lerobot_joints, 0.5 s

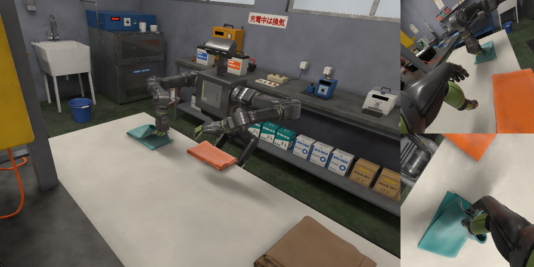R joints 90 6 -84 73 86 -103 -23, 473 -32 889, -1 -70 -71, 0 71 -70, 1, tips 18 42 123, 21 59 126, 4 57 126, -13 50 122, -27 51 110. L joints -45 105 45 97 148 -60 -56, 435 297 966, -3 -31 -95, -46 85 -26, 67, tips 15 -6 124, 21 -88 125, 4 -88 125, -13 -88 122, -27 -87 110. Torso joints 314. Base. Camera 1200 983 1549, -64 -61 -47, -72 69 8
{"right_j1.pos": 90.0, "right_j2.pos": 6.0, "right_j3.pos": -84.0, "right_j4.pos": 73.3, "right_j5.pos": 85.7, "right_j6.pos": -103.0, "right_j7.pos": -22.5, "right_grip.pos": 1, "right_thumb_x.pos": 17.6, "right_thumb_y.pos": 41.7, "right_thumb_z.pos": 123.1, "right_index_x.pos": 21.4, "right_index_y.pos": 58.8, "right_index_z.pos": 126.5, "right_middle_x.pos": 3.9, "right_middle_y.pos": 57.1, "right_middle_z.pos": 125.6, "right_ring_x.pos": -13.0, "right_ring_y.pos": 49.8, "right_ring_z.pos": 121.8, "right_little_x.pos": -27.2, "right_little_y.pos": 51.2, "right_little_z.pos": 109.6, "left_j1.pos": -44.9, "left_j2.pos": 105.3, "left_j3.pos": 45.3, "left_j4.pos": 97.2, "left_j5.pos": 148.0, "left_j6.pos": -60.3, "left_j7.pos": -55.7, "left_grip.pos": 70, "left_thumb_x.pos": 14.6, "left_thumb_y.pos": -5.6, "left_thumb_z.pos": 124.5, "left_index_x.pos": 21.4, "left_index_y.pos": -87.8, "left_index_z.pos": 125.4, "left_middle_x.pos": 3.6, "left_middle_y.pos": -87.6, "left_middle_z.pos": 125.3, "left_ring_x.pos": -12.7, "left_ring_y.pos": -88.2, "left_ring_z.pos": 121.7, "left_little_x.pos": -26.8, "left_little_y.pos": -87.0, "left_little_z.pos": 109.8, "t1.pos": 313.8, "forward.pos": 0.0, "left.pos": 0.0, "turn_left.pos": 0.0}

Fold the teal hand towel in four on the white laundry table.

{"right_j1.pos": 91.9, "right_j2.pos": 3.4, "right_j3.pos": -88.1, "right_j4.pos": 70.8, "right_j5.pos": 87.3, "right_j6.pos": -102.5, "right_j7.pos": -22.2, "right_grip.pos": 0, "right_thumb_x.pos": 21.8, "right_thumb_y.pos": 80.6, "right_thumb_z.pos": 98.6, "right_index_x.pos": 19.2, "right_index_y.pos": 30.9, "right_index_z.pos": 113.4, "right_middle_x.pos": 4.3, "right_middle_y.pos": 42.9, "right_middle_z.pos": 118.8, "right_ring_x.pos": -12.9, "right_ring_y.pos": 49.4, "right_ring_z.pos": 121.7, "right_little_x.pos": -27.1, "right_little_y.pos": 51.1, "right_little_z.pos": 109.6, "left_j1.pos": -43.5, "left_j2.pos": 105.7, "left_j3.pos": 43.9, "left_j4.pos": 97.2, "left_j5.pos": 148.6, "left_j6.pos": -60.3, "left_j7.pos": -55.8, "left_grip.pos": 70, "left_thumb_x.pos": 14.6, "left_thumb_y.pos": -5.3, "left_thumb_z.pos": 124.5, "left_index_x.pos": 21.3, "left_index_y.pos": -87.2, "left_index_z.pos": 125.4, "left_middle_x.pos": 3.6, "left_middle_y.pos": -87.8, "left_middle_z.pos": 125.3, "left_ring_x.pos": -12.6, "left_ring_y.pos": -87.7, "left_ring_z.pos": 121.7, "left_little_x.pos": -27.7, "left_little_y.pos": -90.6, "left_little_z.pos": 108.4, "t1.pos": 310.2, "forward.pos": 0.0, "left.pos": 0.0, "turn_left.pos": 0.0}
